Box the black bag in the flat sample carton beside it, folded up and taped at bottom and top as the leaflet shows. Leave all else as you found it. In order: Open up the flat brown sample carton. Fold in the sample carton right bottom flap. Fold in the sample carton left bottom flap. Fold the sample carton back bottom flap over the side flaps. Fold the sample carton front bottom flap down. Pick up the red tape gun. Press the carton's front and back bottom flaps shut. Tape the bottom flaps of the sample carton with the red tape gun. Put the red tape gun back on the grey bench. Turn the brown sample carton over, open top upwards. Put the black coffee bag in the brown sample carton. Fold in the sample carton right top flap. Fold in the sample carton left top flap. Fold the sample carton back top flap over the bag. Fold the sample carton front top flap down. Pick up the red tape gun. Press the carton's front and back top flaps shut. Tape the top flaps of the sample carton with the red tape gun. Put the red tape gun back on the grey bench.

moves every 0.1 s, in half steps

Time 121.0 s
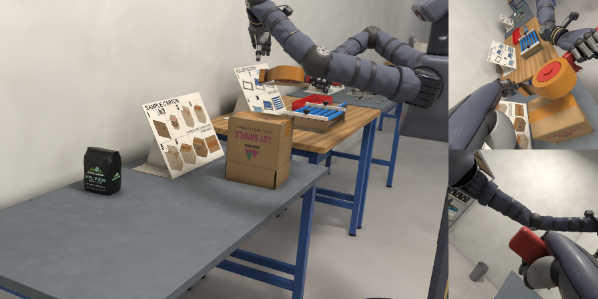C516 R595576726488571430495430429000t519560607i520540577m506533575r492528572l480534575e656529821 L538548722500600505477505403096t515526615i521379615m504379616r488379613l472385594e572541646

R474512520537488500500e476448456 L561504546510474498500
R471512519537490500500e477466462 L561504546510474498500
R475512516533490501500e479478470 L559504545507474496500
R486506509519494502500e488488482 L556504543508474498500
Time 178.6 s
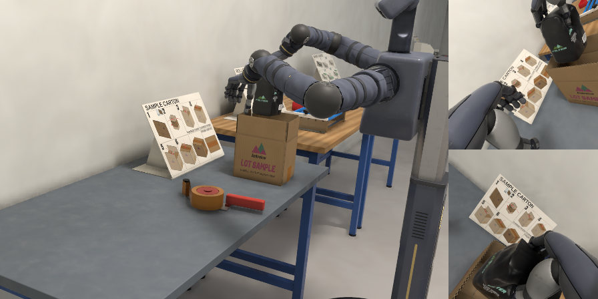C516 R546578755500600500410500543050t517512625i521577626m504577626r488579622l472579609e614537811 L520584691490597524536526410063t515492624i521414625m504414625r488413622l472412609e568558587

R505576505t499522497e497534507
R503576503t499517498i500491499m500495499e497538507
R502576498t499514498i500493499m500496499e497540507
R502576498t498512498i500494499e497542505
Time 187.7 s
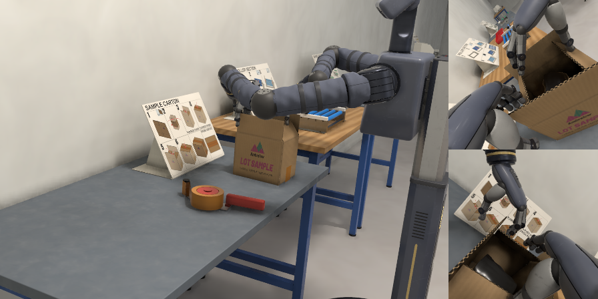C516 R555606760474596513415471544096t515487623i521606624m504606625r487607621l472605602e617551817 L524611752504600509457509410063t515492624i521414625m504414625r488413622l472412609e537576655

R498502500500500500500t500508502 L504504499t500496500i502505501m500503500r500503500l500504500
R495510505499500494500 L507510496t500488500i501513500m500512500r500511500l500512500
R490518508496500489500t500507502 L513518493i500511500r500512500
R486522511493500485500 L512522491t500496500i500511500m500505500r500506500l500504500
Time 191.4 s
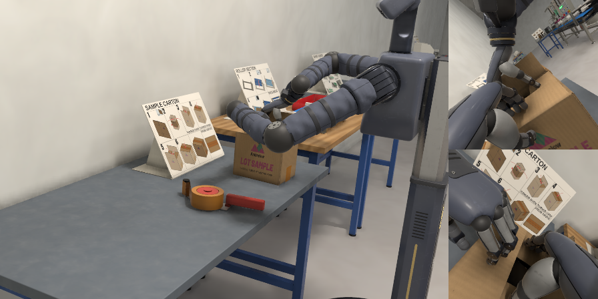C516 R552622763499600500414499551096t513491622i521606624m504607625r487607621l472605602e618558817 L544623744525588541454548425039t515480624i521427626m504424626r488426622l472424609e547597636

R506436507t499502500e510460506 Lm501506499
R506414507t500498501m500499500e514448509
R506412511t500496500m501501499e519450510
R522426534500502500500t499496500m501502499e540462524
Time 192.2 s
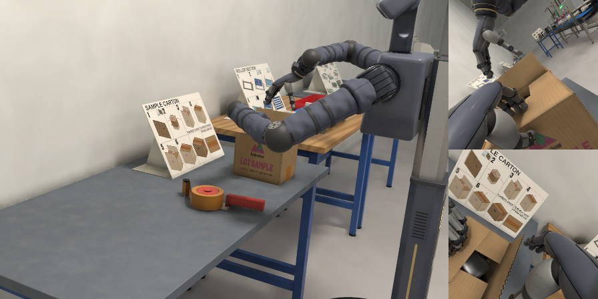C516 R563599781499600500415499552096t515488623i521606624m504606625r487607621l472605602e638546829 L544623745525588541454548425038t515480624i521427626m504426625r488426622l472424609e547597636

R514562526
R485540479
R463508441e430494468
R456508430 Lm499505500
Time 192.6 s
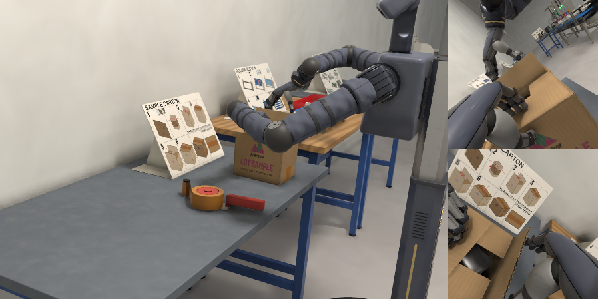C516 R562607778500600500415500552096t515488623i520606624m504606625r487607621l472605602e634550827 L544623745525588541454548425038t515480624i521427626m504426625r488426622l472424609e547597636

R462524439
R471540453i502499500
R481550467i503499501
R488554482t503499500i503498501
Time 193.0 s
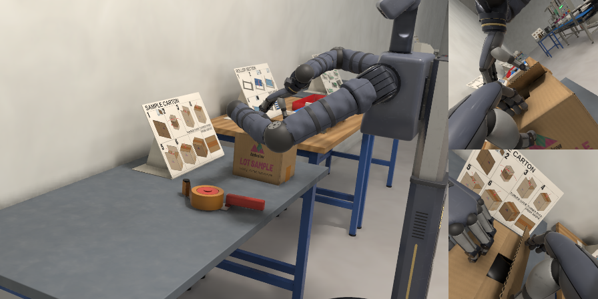C516 R555613768499600500415499553096t514488623i520608623m504606625r487607621l472605602e622553821 L544623745525588541454548425038t515480624i521427626m503427625r488426622l472424609e547597636

R494552493i503497501
R500538500e495512497 Lm501504499
R503522503e500502500
Ri499500500e502504502
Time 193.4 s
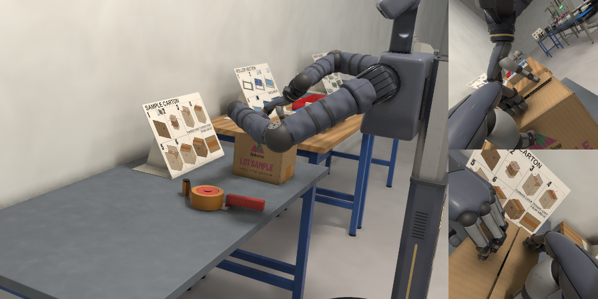C516 R554619766499600501415499552096t517487623i523605624m505607625r487607621l472605602e621556819 L544623745525588541454548425038t515480624i521427626m504427625r488426622l472424609e547597636

Rt499501500
Rm498499501
Rt498501500i499501500
hold
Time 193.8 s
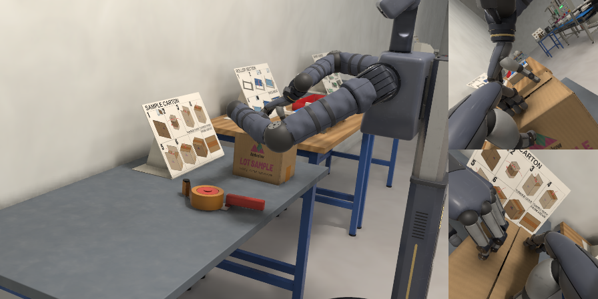C516 R554620766499600501415498552096t516487623i522606624m505607625r487607621l472605602e621557820 L544623745524588541454548425039t515480624i521427626m504426625r488426622l472424609e547597636

hold
hold
R510478518t499501500m498499501 L490474482
R520446535 L478440466
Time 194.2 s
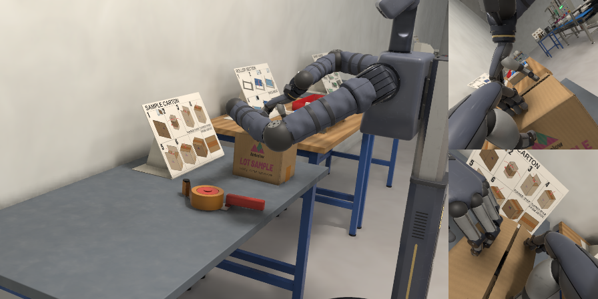C516 R556616769499600501415499552096t515488623i521606624m503606626r487607621l472605602e622555821 L542619742525588541454547425037t515480624i521427626m504430625r488426622l472424609e547596635

R523430540 L475422460
R525430540m501500499 L479418461m500498500e486456474
R527432541t500499500 L477418462m500496501e487454476
R525438538 L478426464
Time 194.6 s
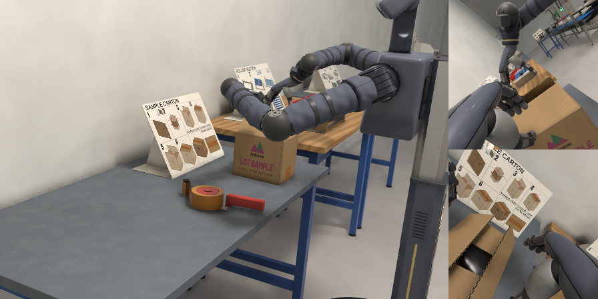C516 R561601777499600500415499552096t515488623i521606624m504606625r487607621l472605602e633548827 L537601734524588540454547425038t515480624i521427626m504428625r488426622l472424609e544586629

R513462524 L487454478
L496486493m500499500
R500500500
L498502500
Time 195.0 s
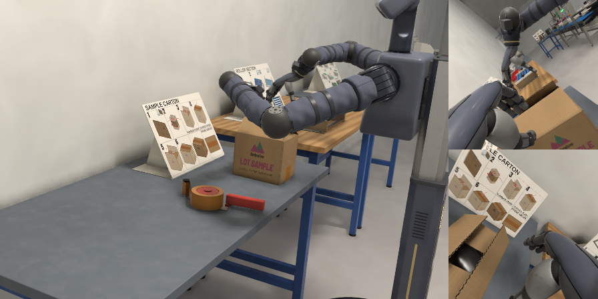C516 R562598779500600500415500552096t515487623i521606624m504606625r487607621l472605602e637546828 L536597732524588540454547425038t515480624i521427626m504427625r488426622l472424609e544584627

R500500500
hold
hold
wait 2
L502500500
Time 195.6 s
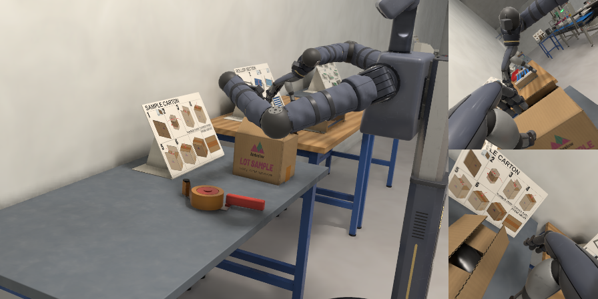C516 R562598779500600500415500552096t515487623i521606624m504606625r487607621l472605602e637546828 L536598732525588540454547425038t515480624i521427626m504427625r488426622l472424609e544584627

hold
hold
hold
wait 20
R500498502500498500500t500503501i500499500m500498500r500499500 L497500497498500500500t500501500i500499500m500499500r500499500
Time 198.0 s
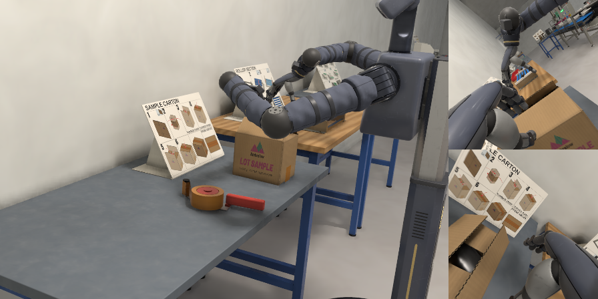C516 R562598779500600500415500552096t515487623i521606624m504606625r487607621l472605602e637546828 L536598732525588540454547425038t515480624i521427626m504427625r488426622l472424609e544584627

R507492513499488506500t500508501i500495501m500494500r500494500l500497502e534496513 L482498483487498507500t500509500i500490500m500491500r500491500l500491500
R513486524501476514500i500495501 L466496466476496513500t500517500i500482500m500482500r500485500l501486499
R519484531502470518500t500504501i500496501m500499500r500494500l500496502 L461494459471494517500t500524500i500476500m500476500r500482500l500481497
R519484533502468518500t500508501i500493501m500498500l500497502 L461496459471494517500t500525498i500481499m500475499r500478499l500478492
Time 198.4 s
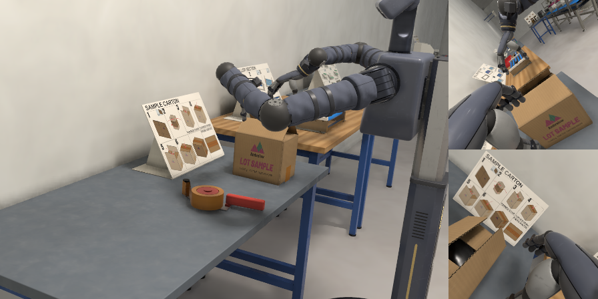C516 R565595785490599500407490536091t515495624i521601625m504601625r487600621l472601604e649547832 L528597724514596525453528417078t515499625i521406626m504406626r488409622l472407608e542578626

R517484531501468516500t500500501i500497500m500498500 L458504456474494514500t501525494i500474492m500478496r500475495l499476487
R515486530501468516500i500499500 L456514450478492513500t501522491i500479490m500481492r500476492l500483489
R515486530501468516500 L452528439487492507500t500516492i500482491m500486493e510488469
R517484529501470516500t500499499 L452542431497492503500t498509495m500489494r500489494l500494495e516500462
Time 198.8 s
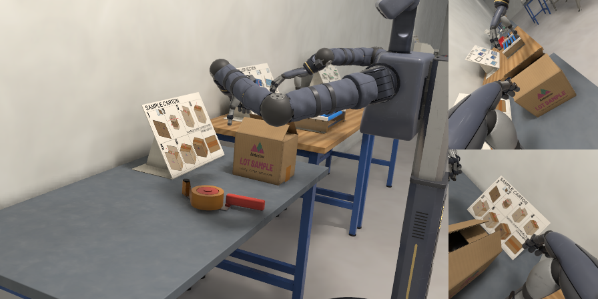C516 R568591792478597498403478512089t515495625i521599625m504599625r487599621l472599605e668550835 L518602711506599513456514411096t515525616i521382616m504383618r488383615l472386595e543574622

R515484530501470516500 L454550428500492500500t500504497m500494497l500496496e520508461
R515486530501468516500 L456552428500492500500t500501499e521508463
R515486532501468516500 L460556429500492500500e521508465
R515486533501470516500 L464556428500492500500
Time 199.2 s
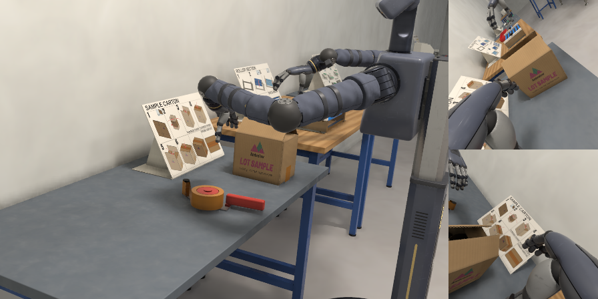C516 R571588798467594493407466488089t515495624i521599625m504599625r487599621l472599605e683553835 L508614695506599513462515409096t515527615i521380615m504379616r488379612l472385594e547576614

R515486532501470516500 L465556426498492500500
R515486530501470516500 L467554423498492500500
R508490519500482510500 L470546418500492500500
R501496506 L473536414500492500500
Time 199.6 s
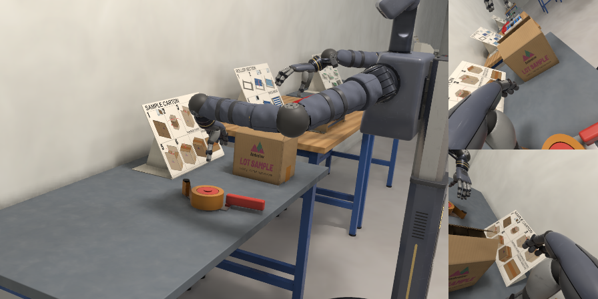C516 R573585803460591487413458473089t515495624i521599625m504599625r487599621l472599605e691554833 L501625678505599513468514406096t515527615i521380615m504379616r488379612l472385594e552577608

L475536413500492500500
R500500498500500500500 L479544423500494500500
L488566455498496500500e507508496
L497580488
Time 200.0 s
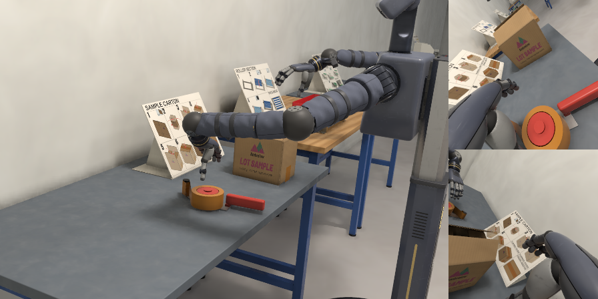C516 R573585803460591487413458473089t515495624i521599625m504599625r487599621l472599605e691554833 L497637664505599513471514405096t515527614i521380615m504379616r488379612l473385594e555579604

L500554502
L500520502l499497497
R502500500 L500500500500500502500
hold
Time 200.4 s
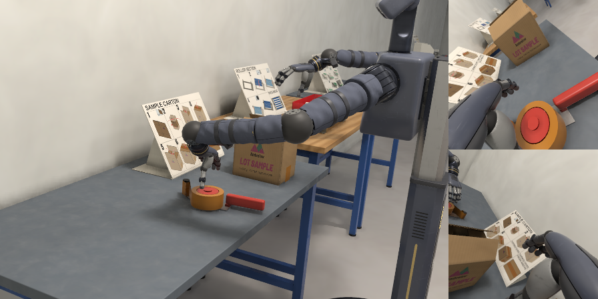C516 R573585803460591487413458473089t515495624i521599625m504599625r487599621l472599605e691554833 L497642665504599513471514405096t515527614i521380615m504379616r488379612l472385594e554581606

hold
hold
hold
L498500500
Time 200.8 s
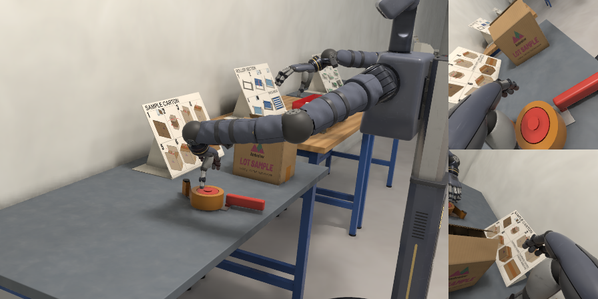C516 R573585803460591487413458473089t515495624i521599625m504599625r487599621l472599605e691554833 L497642665504599513471514405096t515527614i521380615m504379616r488379612l472385594e554581606

hold
hold
L498528500
L498556500
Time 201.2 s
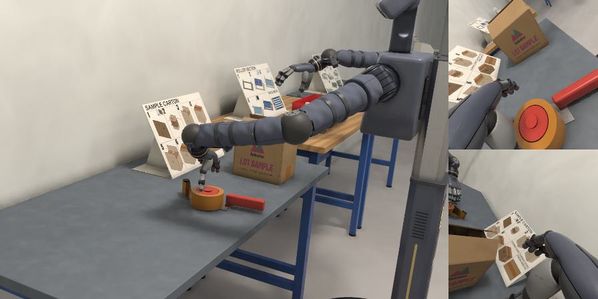C516 R573585803460591487413458473089t515495624i521599625m504599625r487599621l472599605e691554833 L497646665504599513471514405096t515527614i521380615m504379616r488379612l472385594e554582607

L500560502
L500550500
L502544500
L502540500
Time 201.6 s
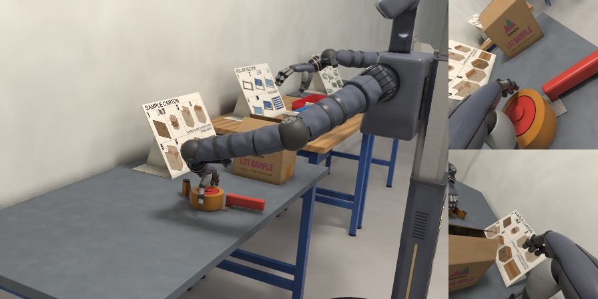C516 R573585803460591487413458473089t515495624i521599625m504599625r487599621l472599605e691554833 L497657665504599513471514405096t515527614i521380615m504379616r488379612l472385594e554588611

L500524500
hold
L500500500
L500500500
Lt500497502i500501501m500505503r500503503l499504503
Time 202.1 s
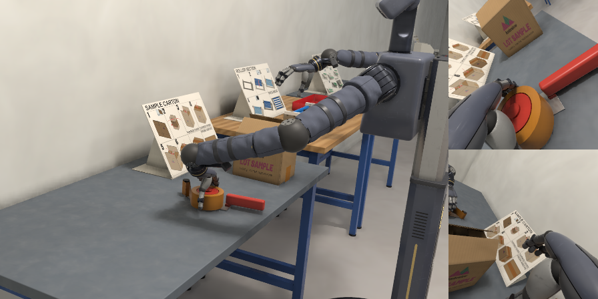C516 R573585803460591487413458473089t515495624i521599625m504599625r487599621l472599605e691554833 L497659665504599513471514405096t515527615i521379615m504379616r488379612l472385594e554589612

Lt500495503m500505504r500504503l499505504
Lm500505504r500505503l500505504
Lm500500499r500506504l500508505
Lt500498501i500501500m500499499l500507504
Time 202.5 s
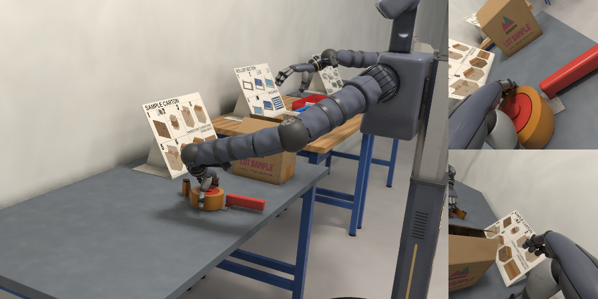C516 R573585803460591487413458473089t515495624i521599625m504599625r487599621l472599605e691554833 L497659665504599513471514405096t515522618i521380616m504382619r488385617l473396602e554589612

Lt500498501r500504503
Lt500497502r500505503l499500500
Lt500497502r500505503
Lt500497502r500505503
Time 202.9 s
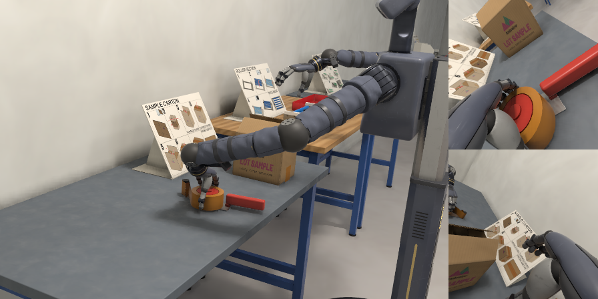C516 R573585803460591487413458473089t515495624i521599625m504599625r487599621l472599605e691554833 L497659665504599514471514405096t515519620i521380615m504381618r488389620l472399604e554589612

Lt500495503r500501500l500498499
Lt500495503
Lt500495503
Lt500494502
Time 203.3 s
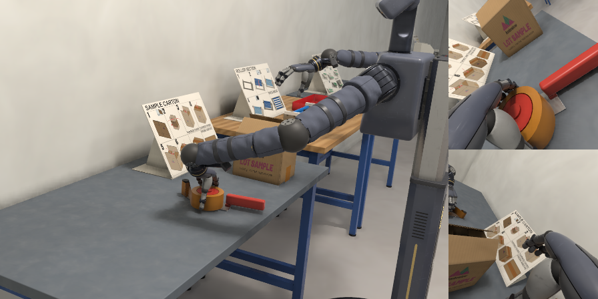C516 R573585803460591487413458473089t515495624i521599625m504599625r487599621l472599605e691554833 L497659665504599513471514405096t515513623i521380615m504381618r488389619l472397603e554589612

Lt500494502
Lt500496501
Lt500496501i500503501m500503501r500498499l500493495
Lt501478504i500511505m500508502l500492495
Lt501461502i499518506m500512502
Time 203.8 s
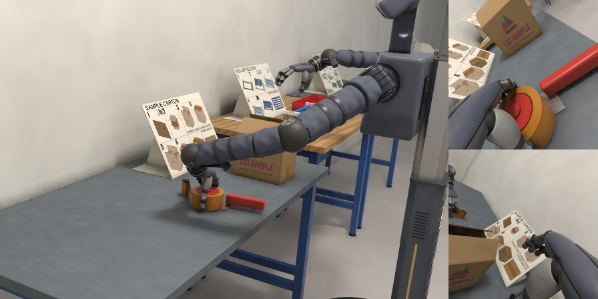C516 R573585803460591487413458473089t515495624i521599625m504599625r487599621l472599605e691554833 L497659665504599513471514405096t515505625i521382616m504384619r487387618l472393600e554589612

Lt502456500i499520507m500512502r500501500
Lt501462500i499522507m500513503r500505501
Lr500506502
Lr501507502
hold
L500498500
L500490500
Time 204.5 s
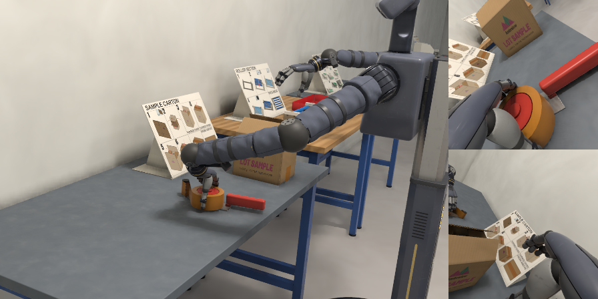C516 R573585803460591487413458473089t515495624i521599625m504599625r487599621l472599605e691554833 L497659665504599513471514405096t516502625i521383616m504384620r487389619l472390599e554589612

L500472500t500463499r501505502
L500432500
L500400502e500456469
L503390514r501503501e498452474
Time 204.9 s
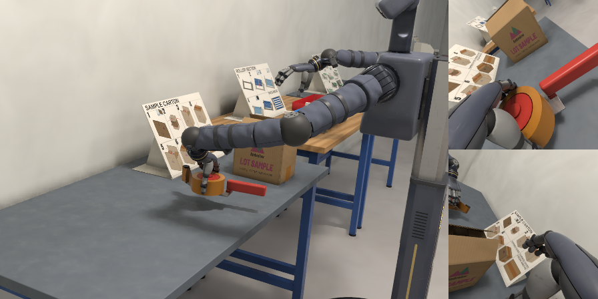C516 R573585803460591487413458473089t515495624i521599625m504599625r487599621l472599605e691554833 L497644665504599513471514405096t515502625i521383617m504385620r487389619l472390599e554583607

R501498496500496500500 L504398528e497462484
R494496475500484502500 L505414552500498500500e490476500
R488492454499472504500 L508424574500496498500e488484511
R485490442499466504500 L510428584502496498500e482488520
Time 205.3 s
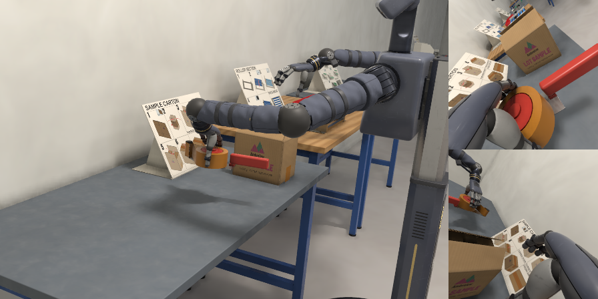C516 R571584795461590481419456461089t515495624i521599625m504599625r487599621l472599605e687554834 L498625678504599513473513405096t515502625i521383617m504385620r487388619l472390599e552577607

R487488439498464502500 L510428584502496500500t499463499e479488525
R487488439498464502500 L515426581e479488527
R487488439497464505500 L521426579502498500500e479486527
R487490439497464505500 L523426579502496500500
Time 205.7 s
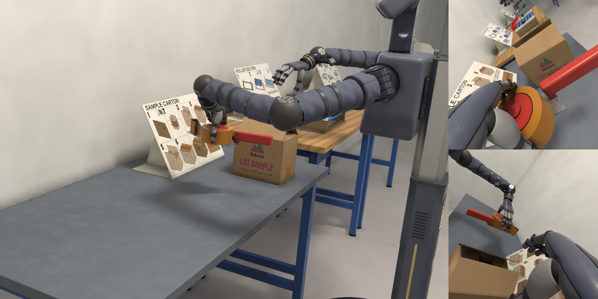C516 R568581781465589469434454441089t515495624i521599625m504599625r487599621l472599605e676555835 L502610696504599513475514404096t514502625i521383617m504385620r487388619l472390599e548574613

R487490439499464504500 L525426578500496500500
R487488439499464504500e434502500 L527426578502496500500
R487488439498464502500e432502496 L531430579502496500500
R487490439498466502500e429506493 L535432578502496500500
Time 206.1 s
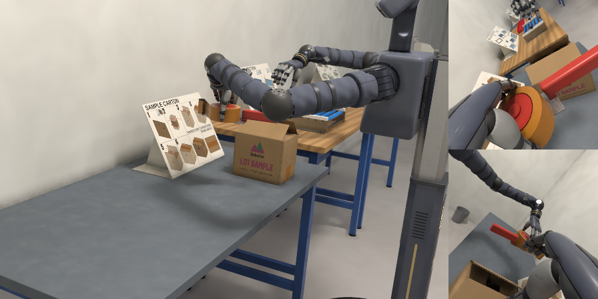C516 R565579767473588460454452425089t515495624i521599625m504599625r487599621l472599605e662556835 L508594714503599513479514403096t514502625i521383617m504385620r487388619l472390599e543570621

R485490440497466505500e428506489 L540436579502496500500i500520506r501505501
R485488440497464505500e425510484 L546448580500496500500
R486488437499464504500e424510480 L553466583500496500500
R486488437498466502500e421504474 L559482585502496500500t501463500i499520506r501507502
